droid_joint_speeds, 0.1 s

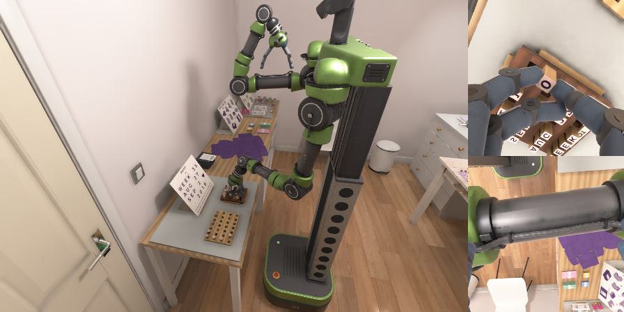R joints -2 78 129 -1 113 1, 266 -214 1587, 0 0 -100, 100 0 0, 126, tips 0 -75 146, 12 74 147, -12 74 147. L joints -36 0 89 -35 -74 -112, 442 27 888, -5 0 -100, 89 45 -4, 0, tips 0 12 145, 12 -11 146, -12 10 129. Torso joints 790. Base. Camera 211 986 1831, 20 -81 -56, -98 -22 -3

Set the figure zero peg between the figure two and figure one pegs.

[0.00, 0.00, 0.00, 0.00, 0.00, 0.00, 0.00, 0.000, 0.000, 0.000, 0.000, 0.000, 0.000, 0.000, 0.000, 0.000, -0.25, 0.19, -0.27, -0.05, -0.07, 0.26, 1.00, 0.000, 0.000, 0.000, 0.000, 0.000, 0.000, 0.000, 0.000, 0.000, 0.000, 0.000, 0.000, 0.00]
